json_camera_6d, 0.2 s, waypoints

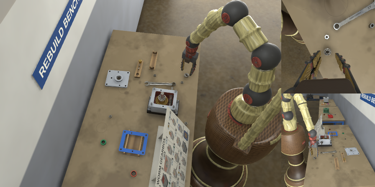R 316 -161 1742, 3 53 85, -86 -42 29, 54. Base. Camera 1465, -4 -53 -85
{"arm": {"position": [0.316, -0.161, 1.742], "rotation": [-0.509, 0.738, -0.443, -0.860, -0.417, 0.293], "gripper": 0.054}, "base": [0.000, 0.000, 0.000]}

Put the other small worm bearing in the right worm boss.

{"arm": {"position": [0.314, -0.160, 1.743], "rotation": [-0.509, 0.738, -0.444, -0.860, -0.417, 0.295], "gripper": 0.054}, "base": [0.000, 0.000, 0.000]}
